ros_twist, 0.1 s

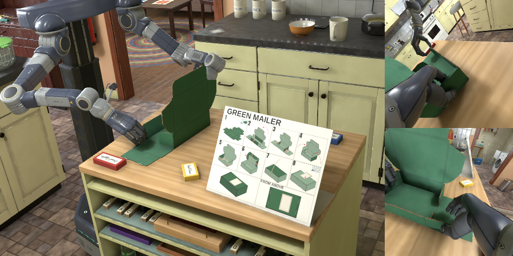R 531 -200 57, 2 46 -89, 100 7 6, 37, tips 15 21 124, 21 73 125, 4 72 125, -12 73 121, -27 75 109. L 546 81 32, -1 -7 -100, 25 97 -7, 1, tips 21 -37 122, 22 -56 126, 7 -52 124, -12 -47 119, -28 -48 109. Base. Camera 1815 -1149 885, -64 62 -46, 73 68 -9

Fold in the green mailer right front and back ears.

right_twist: {linear: {x: 0.119, y: 0.105, z: 0.003}, angular: {x: -0.17, y: 0.24, z: 0.06}}
right_gripper: {position: 0.037}
right_thumb: {thumb_x: 0.000, thumb_y: 0.000, thumb_z: 0.000}
right_index: {index_x: 0.000, index_y: 0.000, index_z: 0.000}
right_middle: {middle_x: 0.000, middle_y: 0.000, middle_z: 0.000}
right_ring: {ring_x: 0.000, ring_y: 0.000, ring_z: 0.000}
right_little: {little_x: 0.000, little_y: 0.000, little_z: 0.000}
left_twist: {linear: {x: 0.000, y: 0.000, z: 0.000}, angular: {x: 0.00, y: 0.00, z: 0.00}}
left_gripper: {position: 0.000}
left_thumb: {thumb_x: 0.000, thumb_y: 0.000, thumb_z: 0.000}
left_index: {index_x: 0.000, index_y: 0.000, index_z: 0.000}
left_middle: {middle_x: 0.000, middle_y: 0.000, middle_z: 0.000}
left_ring: {ring_x: 0.000, ring_y: 0.000, ring_z: 0.000}
left_little: {little_x: 0.000, little_y: 0.000, little_z: 0.000}
cmd_vel: {linear: {x: 0.000, y: 0.000}, angular: {z: 0.00}}
